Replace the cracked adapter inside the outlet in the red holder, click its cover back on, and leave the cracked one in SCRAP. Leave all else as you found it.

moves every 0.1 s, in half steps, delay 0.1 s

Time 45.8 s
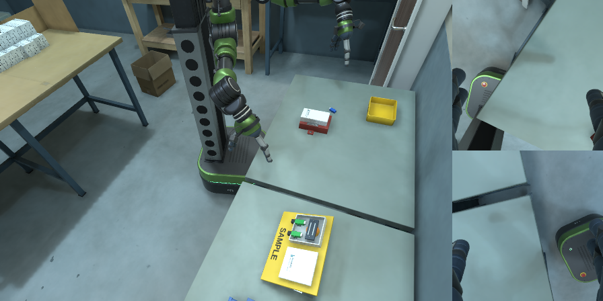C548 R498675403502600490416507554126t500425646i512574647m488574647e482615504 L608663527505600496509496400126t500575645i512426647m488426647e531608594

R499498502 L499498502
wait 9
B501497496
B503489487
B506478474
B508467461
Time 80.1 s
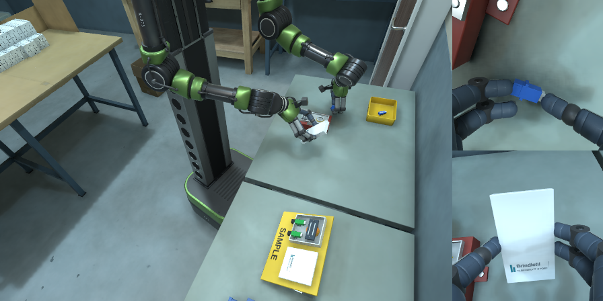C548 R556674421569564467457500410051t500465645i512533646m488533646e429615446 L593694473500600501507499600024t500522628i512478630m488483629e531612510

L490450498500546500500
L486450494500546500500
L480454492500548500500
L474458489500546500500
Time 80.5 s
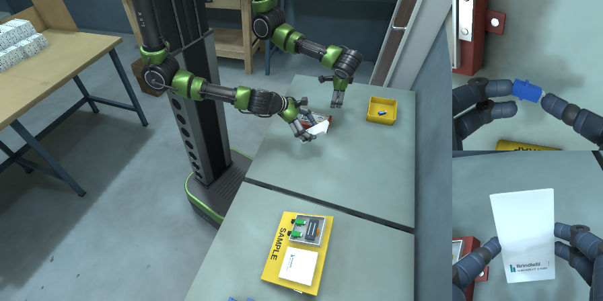C548 R556674421569564467457500410051t500465645i512533646m488533646e429615446 L592685472500600501532499595024t500522628i512478630m488483629e525613514

L468466485500546500500i500506498m500501500
L462474483502546500500
L458482479500548500500
L455490477500548500500
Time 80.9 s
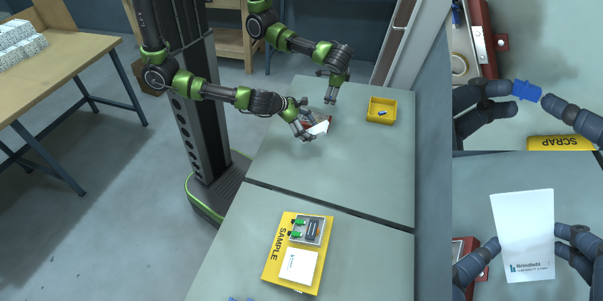C548 R556674421569564467457500410051t500465645i512533646m488533646e429615446 L586680470500600501557499582024t500522628i512478630m488484629e520615518

Rt500533490i500473491 L453496477500546500500
L453500477500546500500
L453500477500546500500
L455498477500546500500
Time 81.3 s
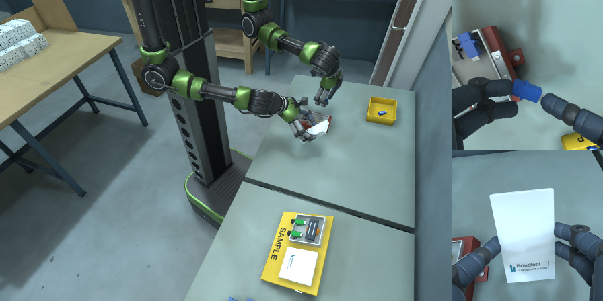C548 R556674421569564467457500410051t500465645i512533646m488533646e429615446 L579679465501600502577499563023t500522628i512478630m488484629e515615522

L455498477500546500500
L455498477498546500500
L453500477498546500500
L453500477498546500500
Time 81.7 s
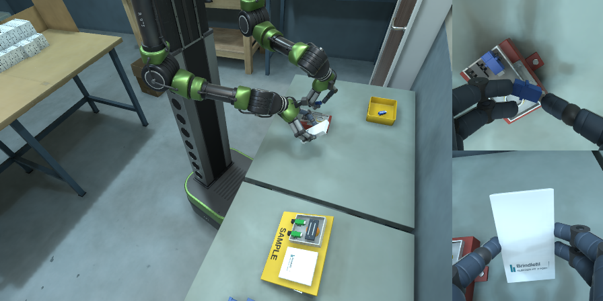C548 R556674421569564467457500410051t500465645i512533646m488533646e429615446 L571679461501600501592498540023t500522628i512478630m488484629e512615527

L453502477500548500500
L455504477500548500500
L455508477500548500500
L456512479500546500500
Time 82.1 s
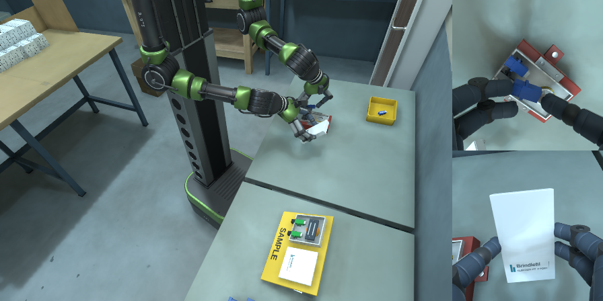C548 R556674421569564467457500410051t500465645i512533646m488533646e429615446 L564679457502600501599498513023t500522628i512478630m488484629e510615532

L464522483500542500500
L472530487500538500500
L484532494498526500500
L492526498498514500500
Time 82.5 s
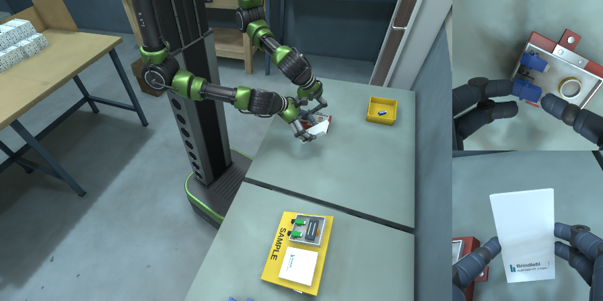C548 R556674421569564467457500410051t500465645i512533646m488533646e429615446 L558683454502600502599498489023t500522628i512478630m488484629e509615535

hold
L498506502
hold
hold
L498504500t500496499i500507497
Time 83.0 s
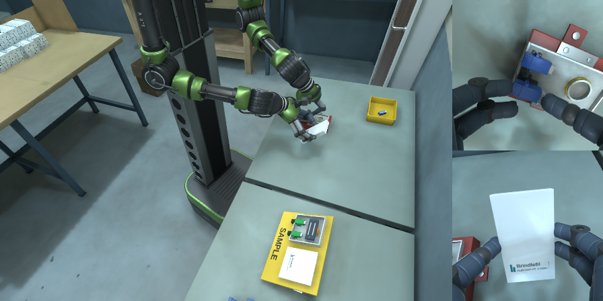C548 R556674421569564467457500410051t500465645i512533646m488533646e429615446 L557686454502600501599498485023t500522628i512478630m488484629e509615535

L500508500
L500510500
hold
L498506502
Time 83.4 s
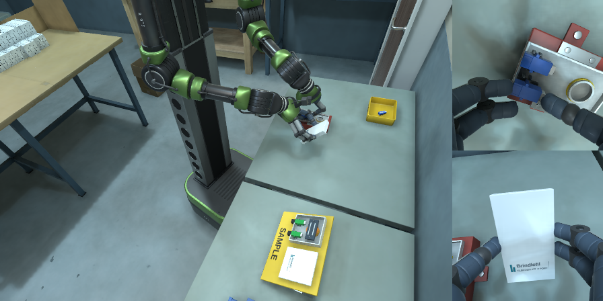C548 R556674421569564467457500410051t500465645i512533646m488533646e429615446 L558687454502600501599498485023t500521629i512478630m488484629e509615535

L498506502
L498508502
L498508502
hold
